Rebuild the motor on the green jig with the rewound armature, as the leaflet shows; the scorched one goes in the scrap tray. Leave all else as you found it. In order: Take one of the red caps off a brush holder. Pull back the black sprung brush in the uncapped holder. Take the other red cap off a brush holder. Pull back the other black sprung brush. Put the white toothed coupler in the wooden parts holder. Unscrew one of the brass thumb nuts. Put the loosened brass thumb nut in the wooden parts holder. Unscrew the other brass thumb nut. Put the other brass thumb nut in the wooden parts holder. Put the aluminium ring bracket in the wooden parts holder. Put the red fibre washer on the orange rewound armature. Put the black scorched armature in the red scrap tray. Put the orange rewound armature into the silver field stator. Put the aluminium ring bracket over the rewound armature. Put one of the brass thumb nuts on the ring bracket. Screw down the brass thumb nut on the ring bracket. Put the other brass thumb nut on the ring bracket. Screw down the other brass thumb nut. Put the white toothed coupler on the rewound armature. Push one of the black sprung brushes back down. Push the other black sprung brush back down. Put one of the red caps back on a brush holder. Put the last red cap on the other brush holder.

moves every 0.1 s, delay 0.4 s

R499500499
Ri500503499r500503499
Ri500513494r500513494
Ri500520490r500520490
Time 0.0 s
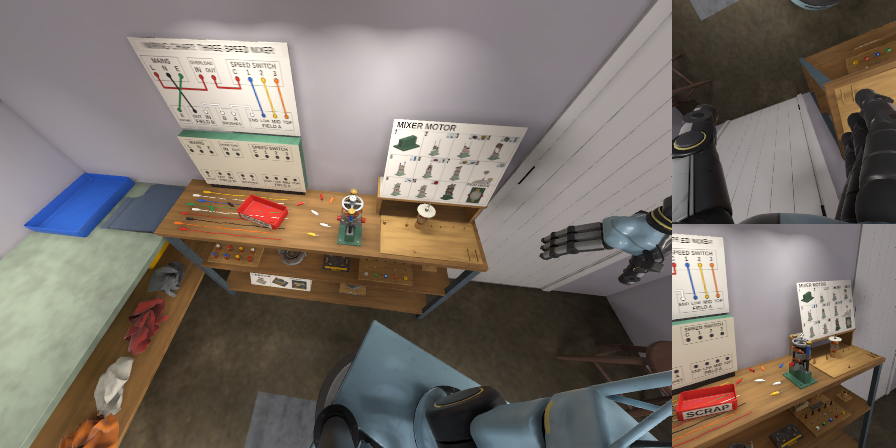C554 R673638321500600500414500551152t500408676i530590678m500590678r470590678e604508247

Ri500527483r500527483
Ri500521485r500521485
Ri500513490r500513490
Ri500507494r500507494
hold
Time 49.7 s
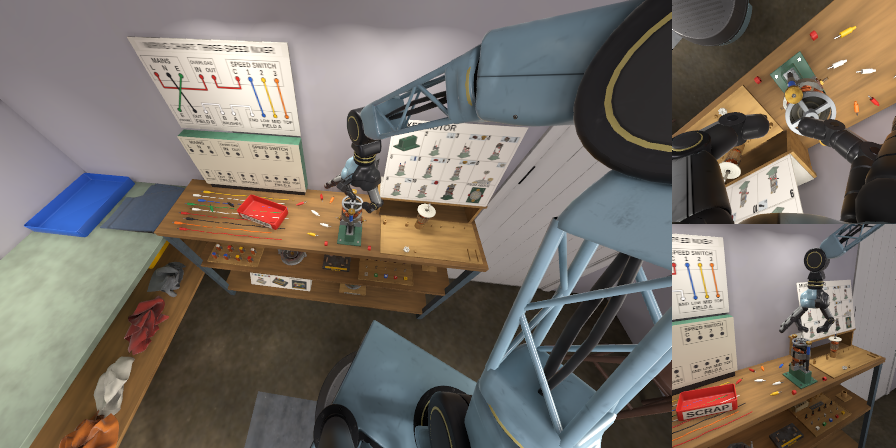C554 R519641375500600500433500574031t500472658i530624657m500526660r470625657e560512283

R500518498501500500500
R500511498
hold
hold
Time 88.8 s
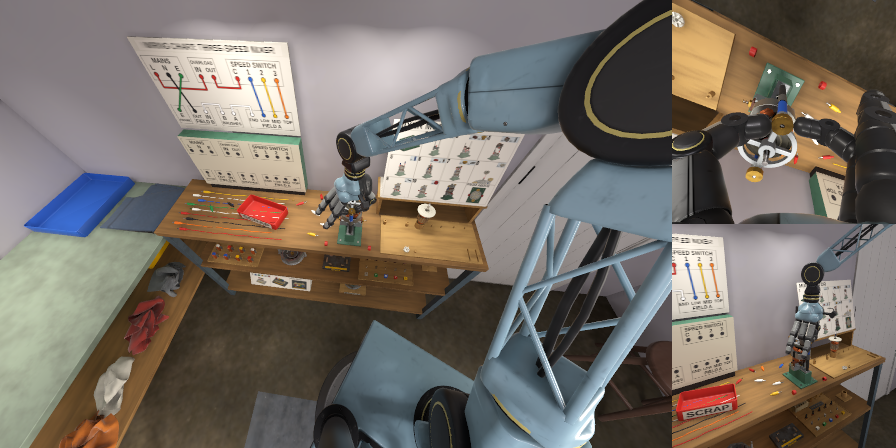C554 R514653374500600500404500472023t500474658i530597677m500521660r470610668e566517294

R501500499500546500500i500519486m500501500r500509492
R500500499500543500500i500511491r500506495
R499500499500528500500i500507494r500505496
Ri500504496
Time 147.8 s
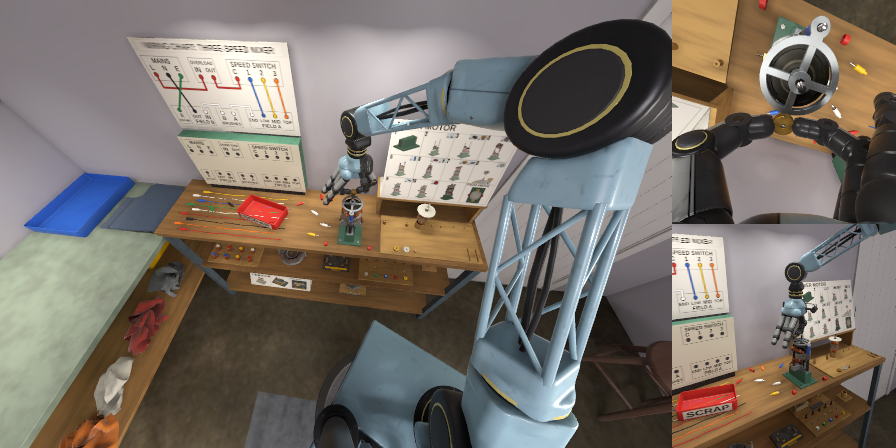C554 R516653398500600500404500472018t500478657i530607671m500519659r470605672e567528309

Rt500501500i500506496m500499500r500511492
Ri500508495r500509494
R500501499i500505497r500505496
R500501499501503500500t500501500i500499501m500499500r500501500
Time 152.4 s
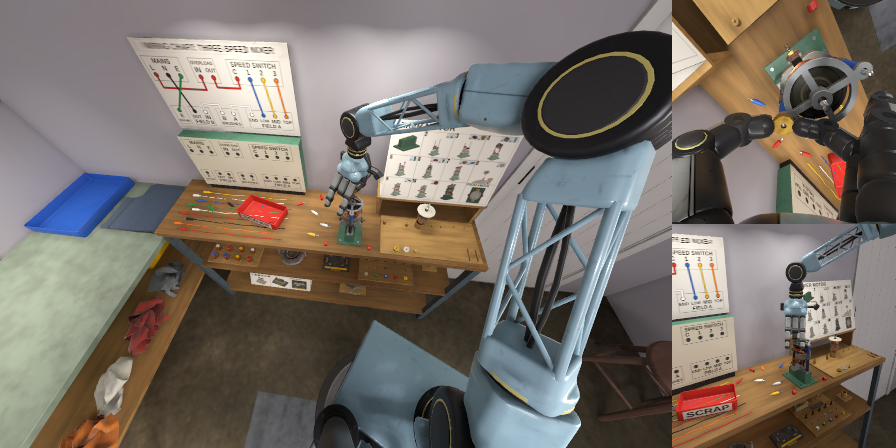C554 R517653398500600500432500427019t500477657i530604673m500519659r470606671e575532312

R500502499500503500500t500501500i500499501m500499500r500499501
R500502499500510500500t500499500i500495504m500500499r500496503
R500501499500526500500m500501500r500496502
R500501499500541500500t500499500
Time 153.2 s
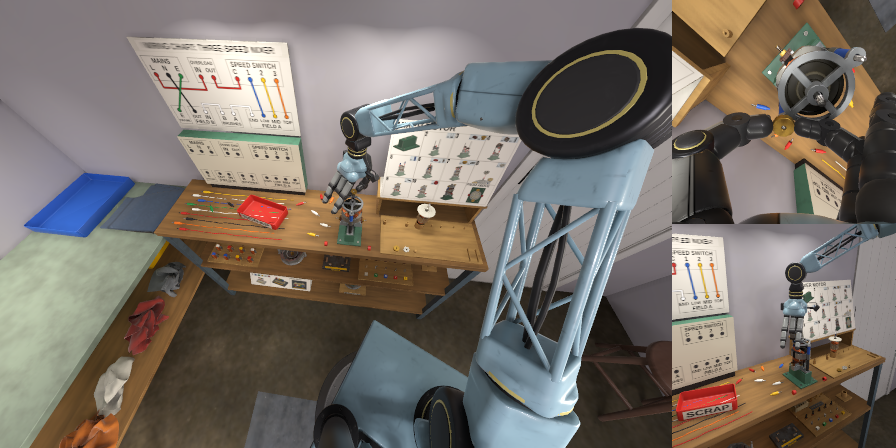C554 R517653398500600499415500448022t500476658i530607671m500521660r470606671e573531311

R500499499500547499500t500499500i500507495r500512492
R500500499500547500500i500513490r500514490
R500500499500547500500i500509493r500512491
R500500499500543500500r500508494
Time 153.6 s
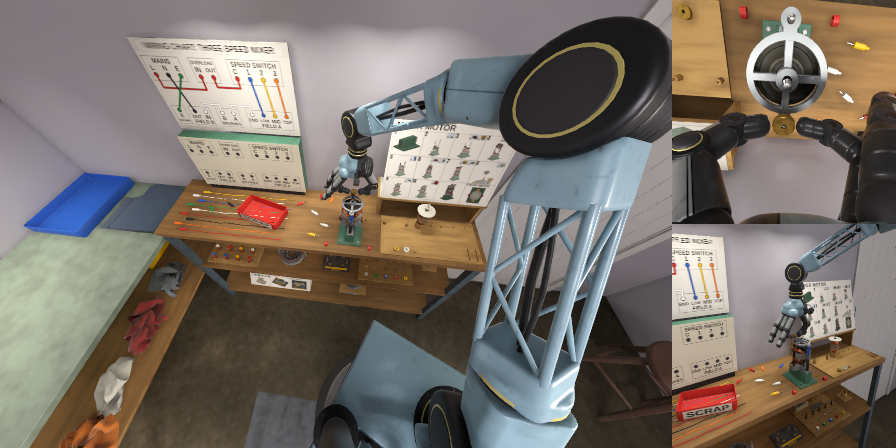C554 R517653398500600500401500517029t500472658i530606672m500524660r470606671e565528308

R499500499500526500500i500505496r500505496
Ri500505496
Ri500505496
Ri500505496
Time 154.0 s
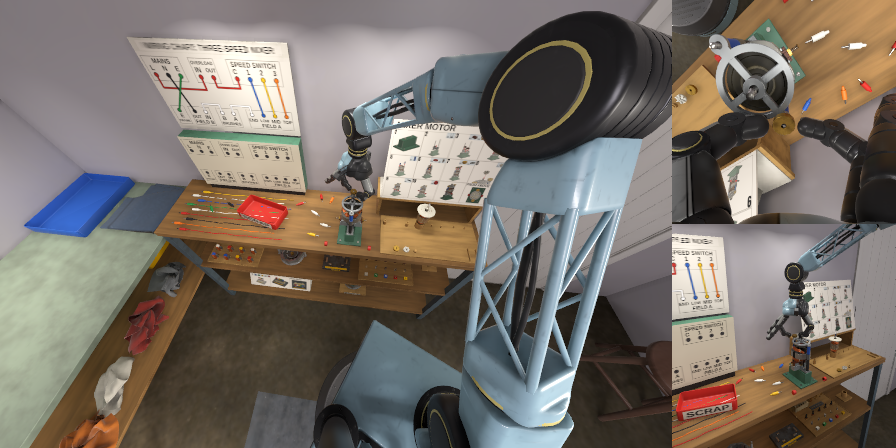C554 R517653398500600500436500577030t500472657i530614666m500525660r470621660e558526306

Ri500505496
Ri500507494
R500500499500499499500t500504500m500497500
R500501499500497499500t500505500m500496500
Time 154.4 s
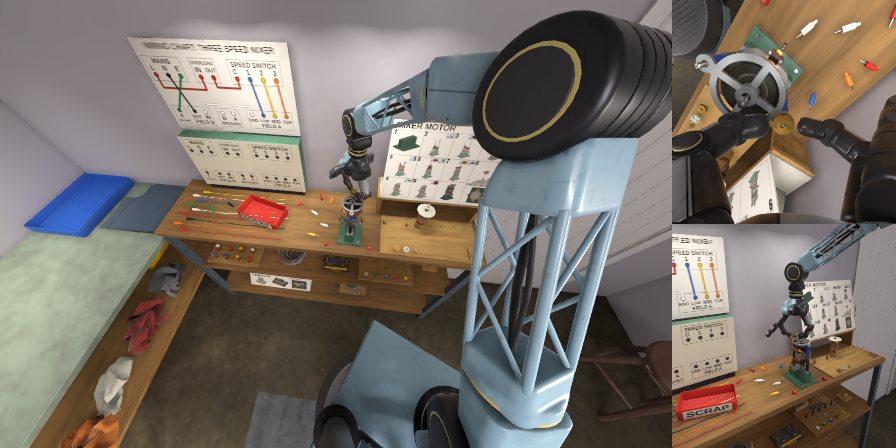C554 R517653398499600500448500585030t500472658i530617663m500525660r470624658e555525305

R499501499500494500500t500505500
R500500499500492501500t500506498i500498501m500490496r500499501
R500500499501481500500t500513493i500495504m500478488r500496504
R499501499501466500500t500515491i500493506m500477486r500492507
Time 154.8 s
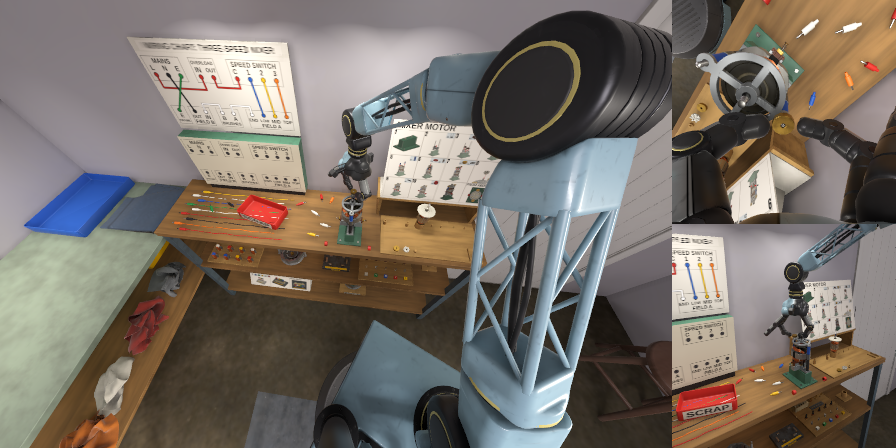C554 R517653398500600500447500585027t500473658i530624658m500524660r470624658e555525305

R499500498500457500500t500512494i500492506m500482490r500491507
R500500498500454500500t500511496i500492506m500484493r500492506
R499500498500454500500t500508497i500492506m500488495r500492506
R500500498500454500500t500505498i500492505m500491497r500492505
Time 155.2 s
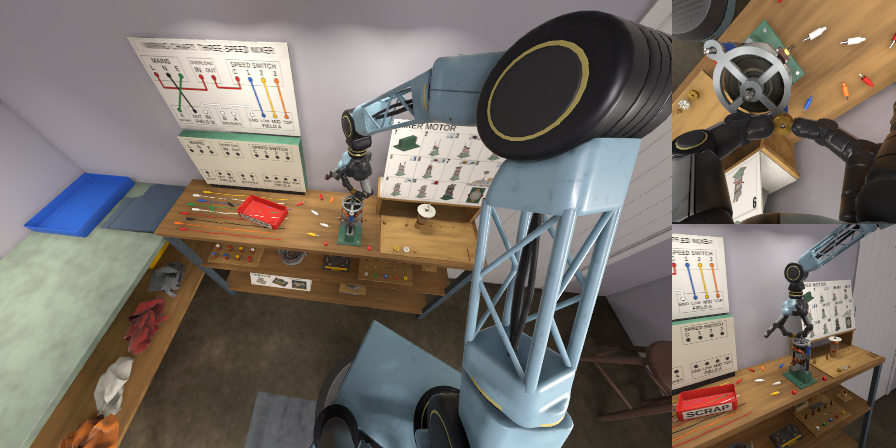C554 R517653398500600500429500570017t500478657i530621660m500518658r470622660e557525305

R500501498500454500500t500504498i500492505m500494497r500493505
R500501498500453500500t500502499i500492505m500496498
R500501498500453500500i500492505m500497499r500497501
R500501498500453501500t500501500i500495502m500498500r500504497
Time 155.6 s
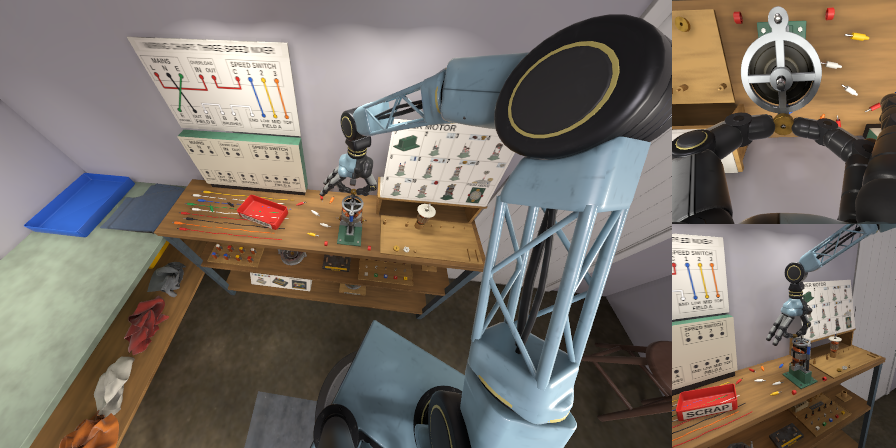C554 R517653398500600500400500510017t500478657i530612667m500518659r470612668e564527307

R499501498500466501500i500501499m500498500
R499501498500486500500t500501500i500507496m500499500r500503498
Rt500501500i500510494r500503498
R499501499500500500500t500501500i500509494r500503497
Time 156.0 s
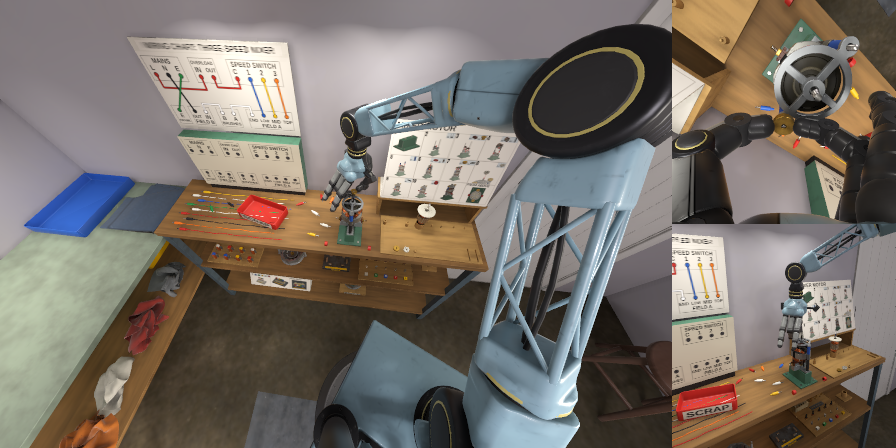C554 R517653398500600500413500451019t500478657i530603673m500520659r470605672e571530310

Rt500501500i500508495r500505496
Ri500507495r500505496
Rt500501500m500499500r500505497
R500501499500503500500t500501500i500499500r500501500
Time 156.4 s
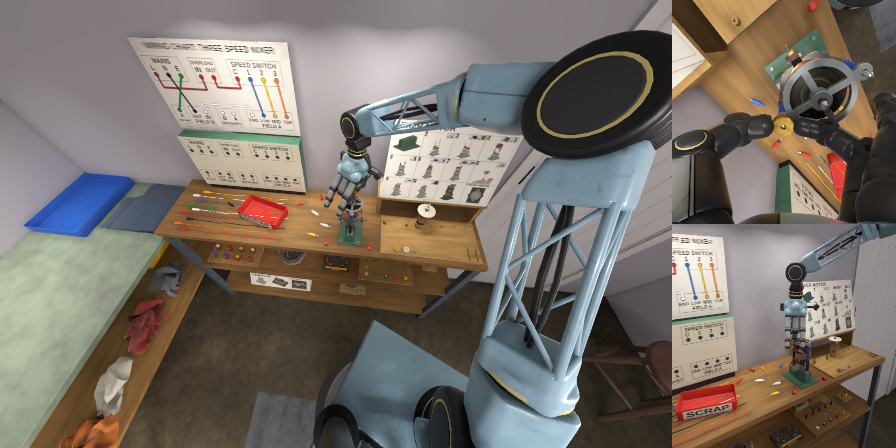C554 R517653398500600500432500427020t500477658i530608669m500520660r470610668e575531311

R500501499500506500500t500500499i500496503m500501500r500496503
R499500499500519500500t500499500r500496502
R499500499500535499500m500501500r500498501
R499500499500545499500t500498500m500501500r500499500
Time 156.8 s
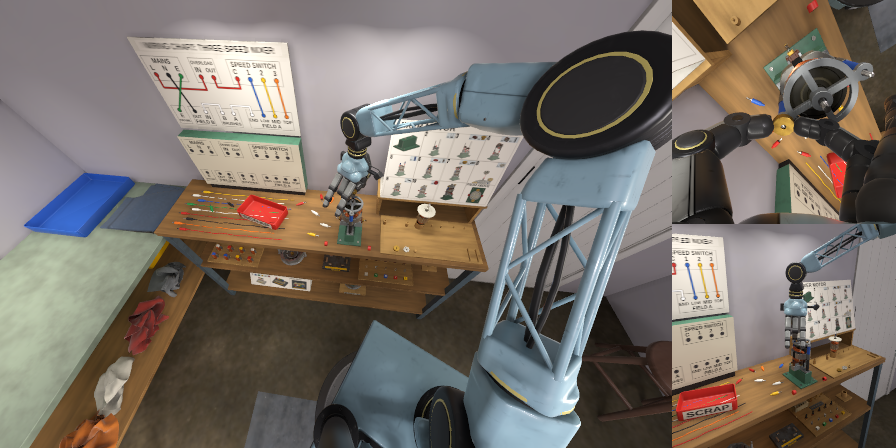C554 R517653398500600500432500427020t500477658i530616664m500520660r470617664e575531312

R499500499500548500500t500497500m500502500
R500500499500548500500t500496500m500503500
R500500499500548499500i500501499m500503500r500501500
R500500499500548499500t500499500i500507495r500507495
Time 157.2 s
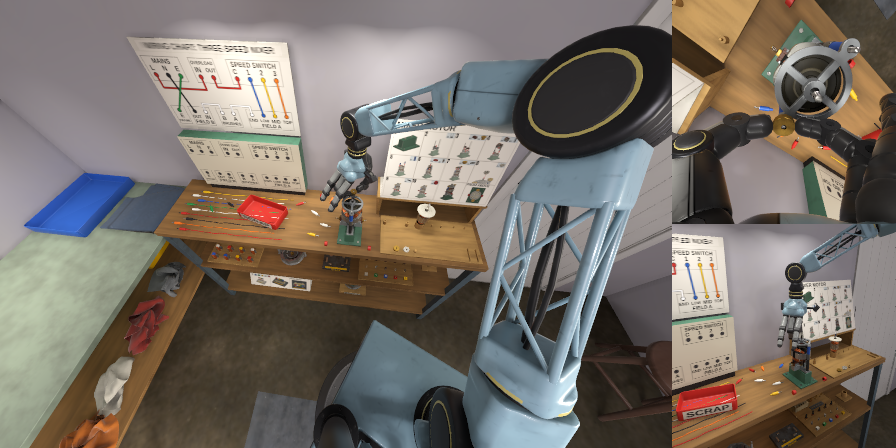C554 R516653398500600500410500457023t500475658i530612667m500522660r470612666e571530310

R500500499501547500500i500510493r500509493
R501500499501547500500i500509493r500509493
R501500499500547500500i500506495r500507495
R500501500500533500500r500504497
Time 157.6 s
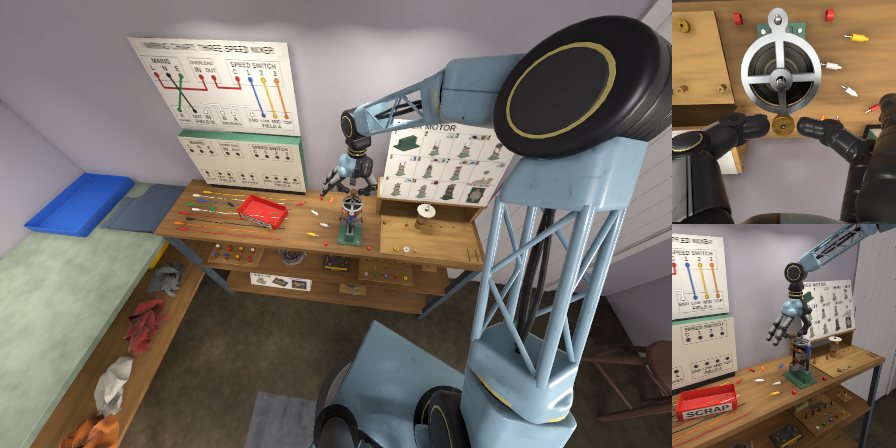C554 R517653398500600499404500527029t500472658i530612667m500525660r470613666e564527308

R499500499500514499500i500502498
Ri500501499
R500500499
hold
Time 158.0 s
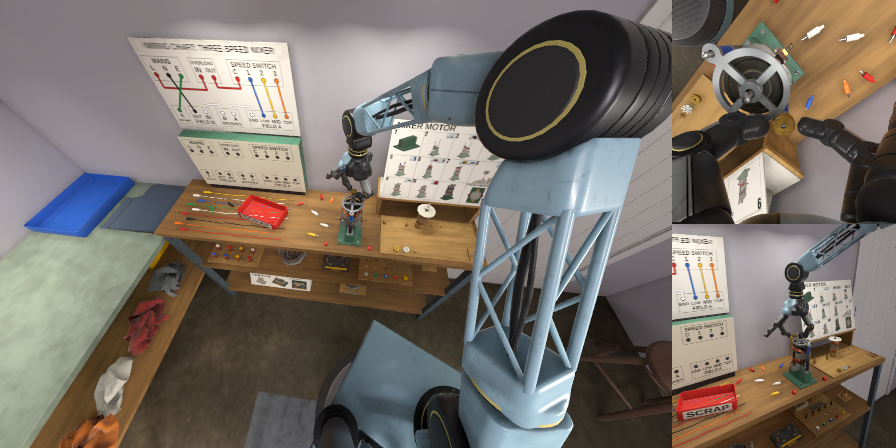C554 R517653398499600500443500582030t500472658i530623659m500525660r470624658e556525305

Rr500500499
Rt500503500m500497500
R499500499500498500500t500501500m500498499r500501499
R500500499500495500500t500508497i500497503m500487494r500498502
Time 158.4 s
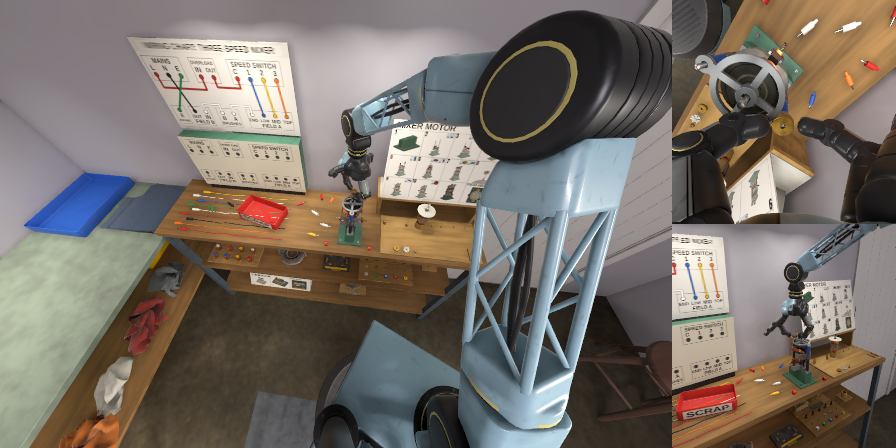C554 R517653398500600500448500585030t500472658i530624657m500525660r470624657e555525305

R500501499500492500500t500501500i500500499m500498500r500501500
R499501498500486501500m500499500
R499500498500472501500t500507497i500498501m500487494r500496503
R500500498500460500500t500515492i500497503m500476485r500493506
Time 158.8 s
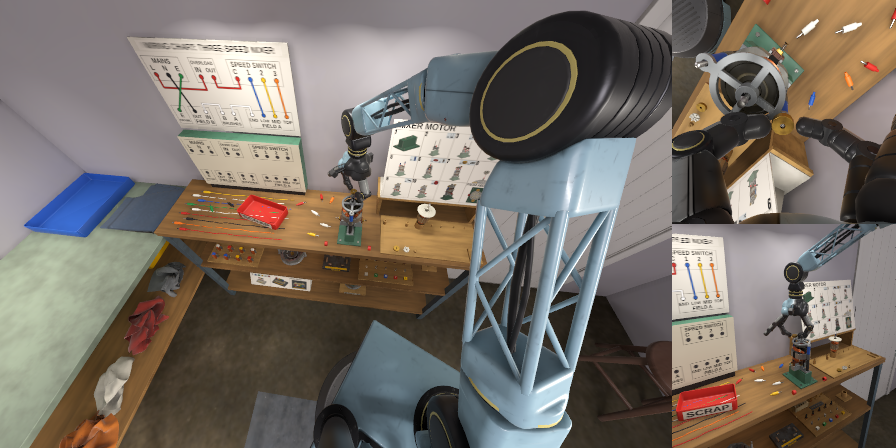C554 R517653399500600500446500584026t500474657i530624657m500523660r470625657e555525305

R500501499500455500500t500516491i500495504m500476485r500493506
R500500498500454500500t500514494i500494505m500479489r500492506
R500500498501454500500t500510496i500493505m500484493r500492506
R500500498500454501500t500507498i500494504m500488496r500492506
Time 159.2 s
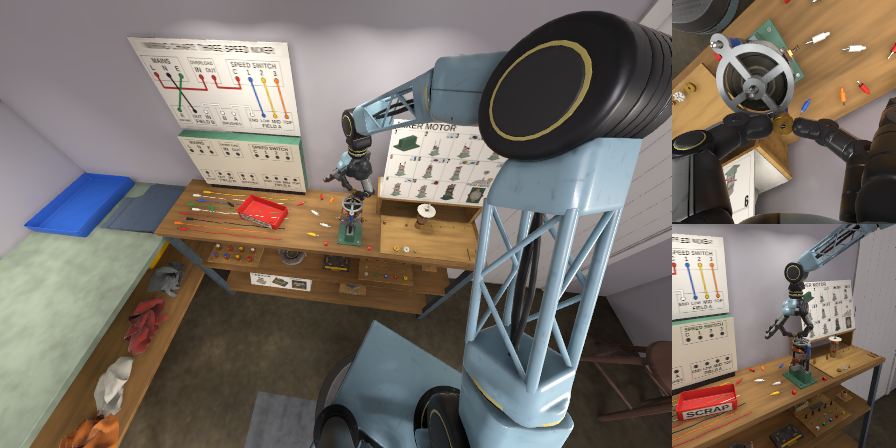C554 R517653398500600500422500563018t500477657i530618663m500518658r470622659e558525305

R499500498500454501500t500504499i500496502m500491497r500492505
R500501498500453500500t500503499m500494498r500492505
R500501498500452500500t500502499m500496498r500493504
R500501498500459500500t500501500i500506496m500497499r500495503
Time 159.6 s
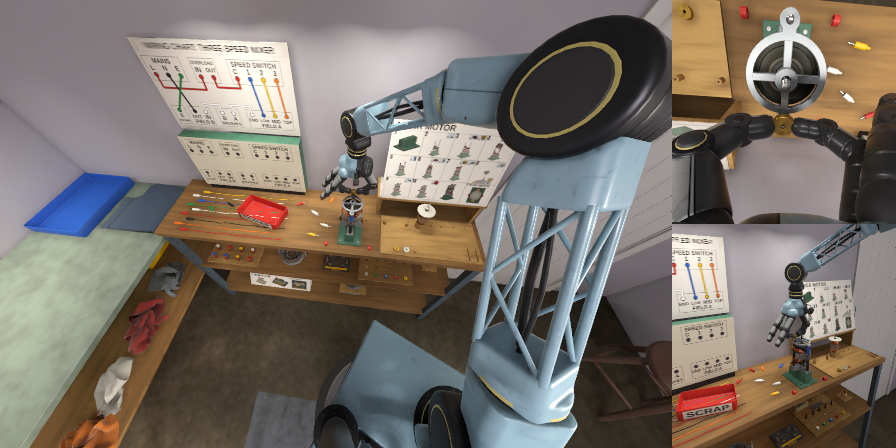C554 R517653398500600500400500499017t500478657i530610669m500518658r470613667e564527308

R500501499500478500500i500509494m500498499r500498501
Ri500511493r500502499
Rt500501500i500511492m500498500r500506496
Ri500510493r500508495
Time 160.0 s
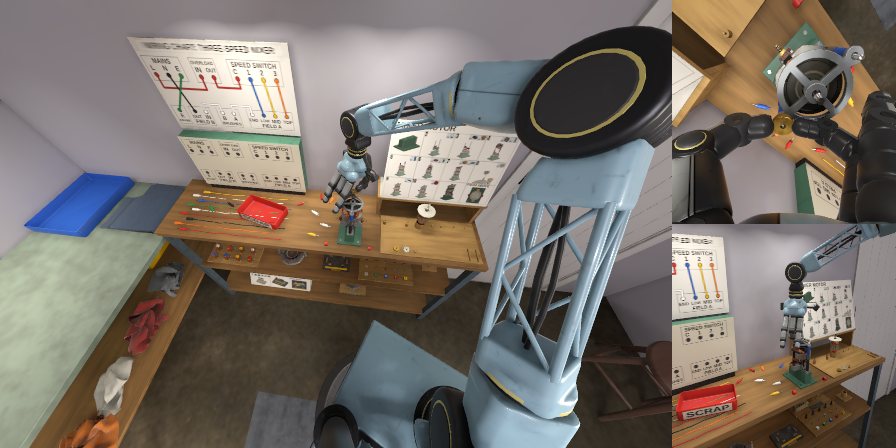C554 R517653398500600500419500442018t500477657i530602674m500519659r470605672e572530311

Rt500501500i500509493m500499500r500509494
R500502499500501500500t500501500i500504497r500503498
R500501499500504500500t500501500i500497502m500499500r500496502
R500501499500513500500t500499500i500496503m500500499r500494504
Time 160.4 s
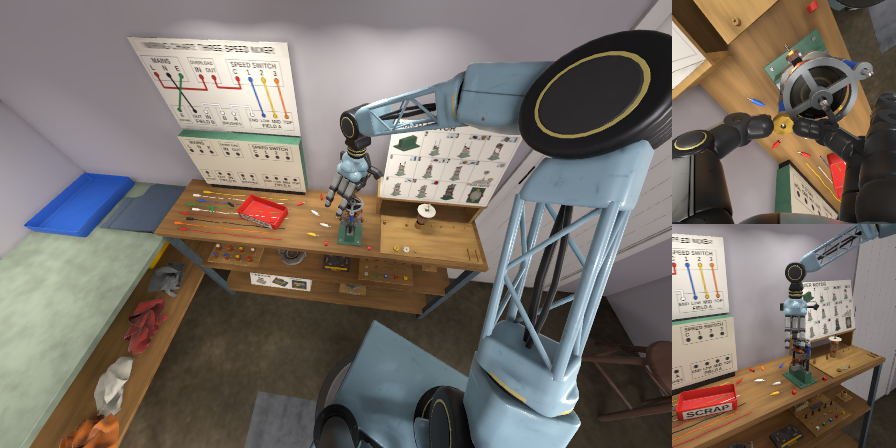C554 R517653398500600500432500427020t500477658i530610669m500519660r470606671e574531311

R499501499501529500500m500501500
R499501499501542500500t500498500
R499500499500547500500t500498500m500501500
R500500499500548500500t500496500m500503500
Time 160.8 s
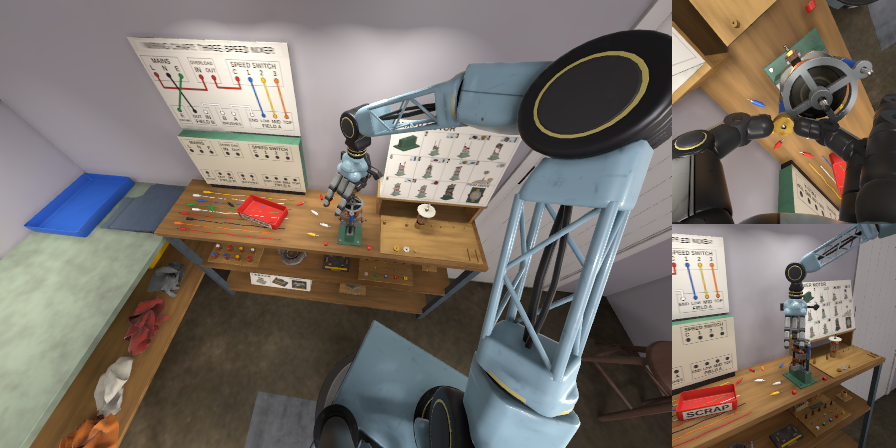C554 R517653398500600499428500430020t500476658i530611668m500520660r470609669e574531311

R500499500500548500500t500496500
R500499499500548500500t500498500i500504497m500503500r500505497
R500500499500547499500i500508494r500512492
R500501499500547499500i500506495r500513490
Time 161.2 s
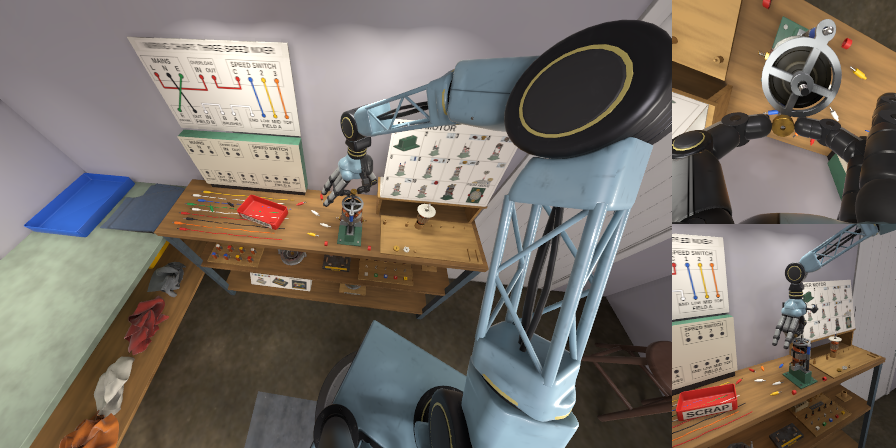C554 R517653398500600500401500484024t500474658i530610669m500522660r470606671e568529309

R500500499500547500500i500506496r500511492
R501500499500540500500i500507494r500508493
R500500499500522500500i500507493
Rr500503497
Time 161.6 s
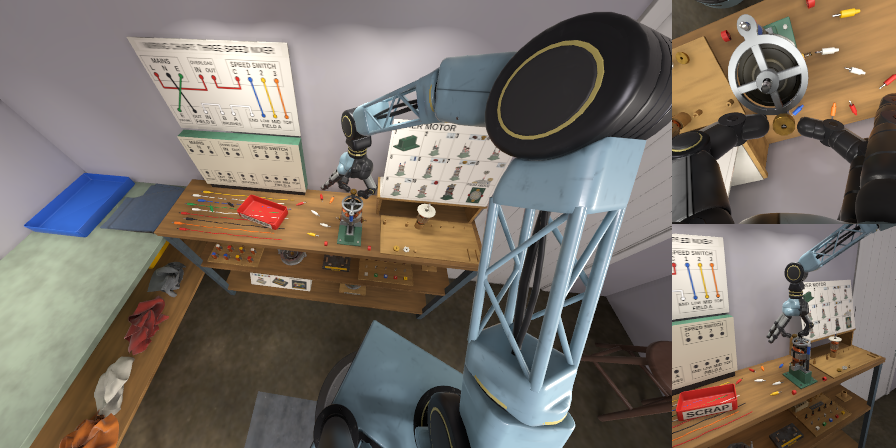C554 R517653398500600500415500553030t500472658i530615666m500525660r470614666e560526306

Ri500505496
hold
Rt500503500m500497500r500501499
R500501499500497500500t500505500m500495500
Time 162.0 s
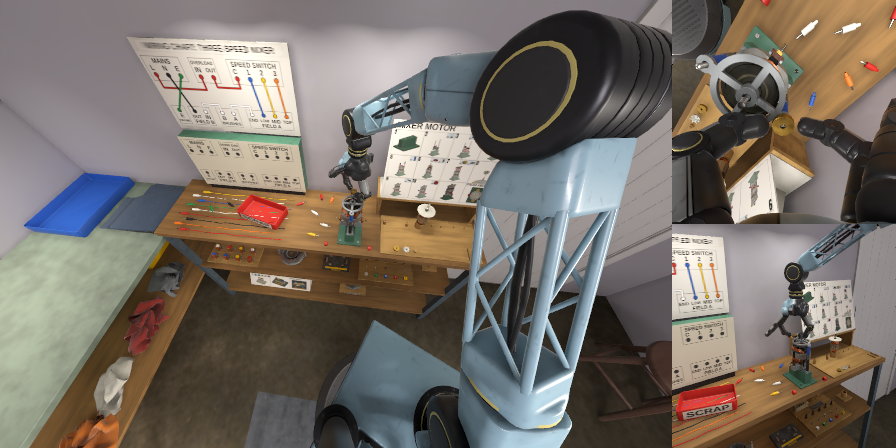C554 R517653398500600500448500586030t500472658i530620661m500525660r470623658e555525305

R500501499500495500500t500502499m500498499
R500500499500492500500t500508497i500499500m500487494r500497503
R499500499501485500500t500501500i500502498m500499500r500500501
R499500498501471500500t500501500m500497500
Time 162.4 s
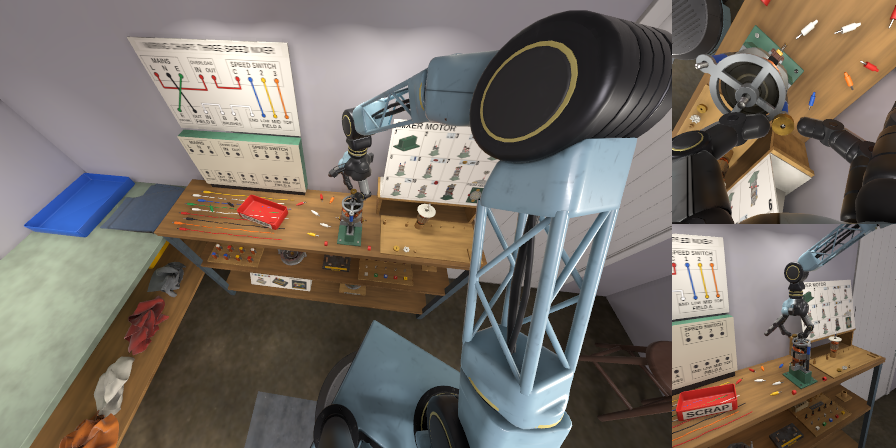C554 R517653398500600500447500585027t500473658i530622659m500524660r470624657e555525305

R499500498500459500500t500507496i500501499m500487493r500495504
R500501499500454500500t500514493i500496503m500478487r500493506
R500501499500454500500t500511494i500493506m500482489r500492506
R500500498500454500500t500509497i500493505m500485494r500492506
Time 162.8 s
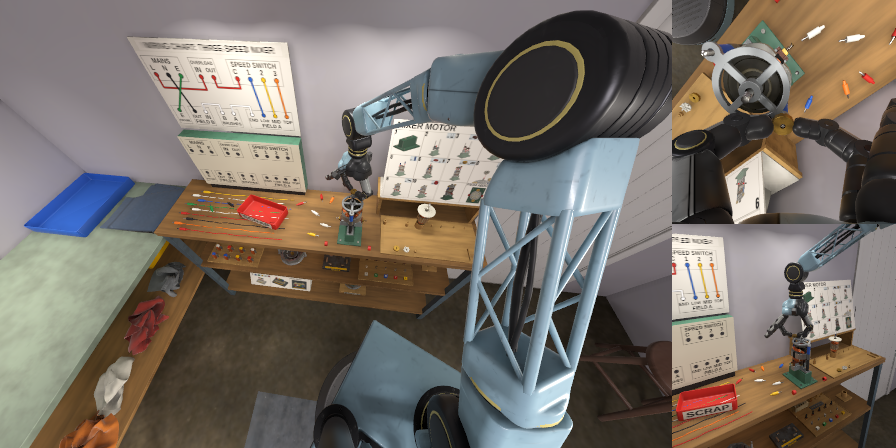C554 R517653398500600500432500574020t500476657i530620661m500520659r470624658e556525305

R500500498500454500500t500507498i500495503m500489496r500492506
R500500498500454500500t500505499i500496503m500492498r500492505
R500501498500453501500t500503499i500493504m500494498r500492505
R500501498500452501500t500502499m500495498r500492505
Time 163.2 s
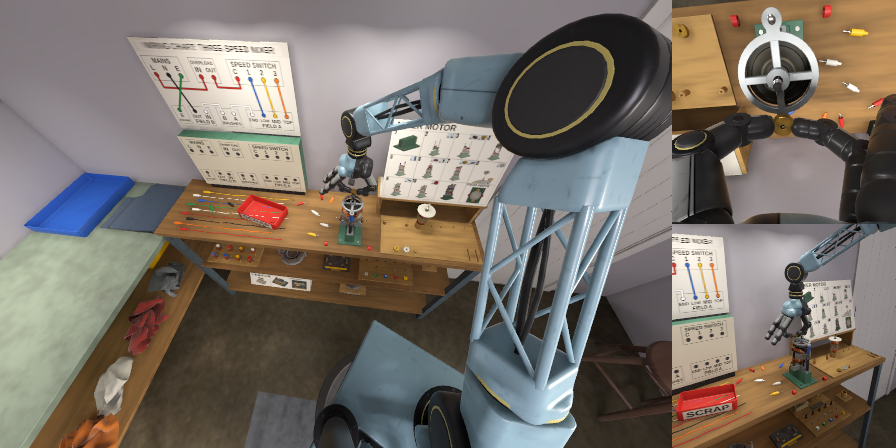C554 R517653398500600500403500523017t500478656i530614666m500518658r470618663e563527307

R500501498500461500500t500501500i500498501m500497499r500492505e521513511
R500501498500480500500i500499500m500497499r500495502
Rt500501500i500501499m500498500r500502499
Ri500504497r500507496
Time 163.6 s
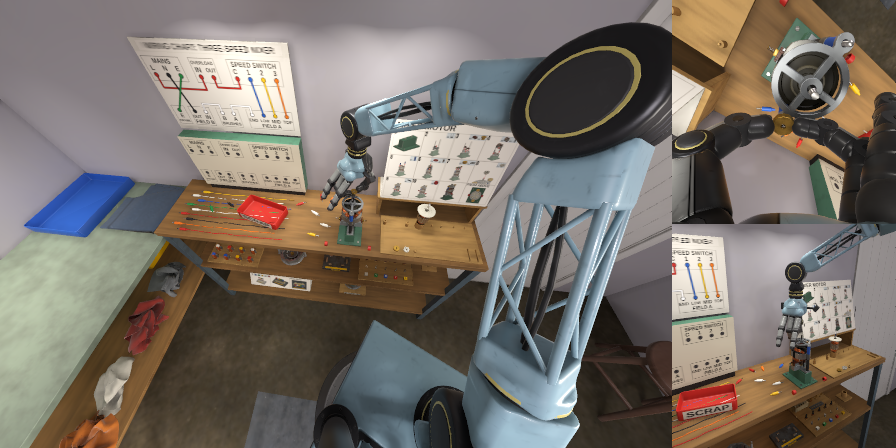C554 R517653398500600500415500448018t500477657i530606671m500519659r470607670e570529310

Ri500507495m500498500r500510494
Rt500501500i500508495r500509494
R500501499500501500500t500501500i500502499m500499500r500503498
R500501499500504500500t500501500i500496503m500499500r500495503
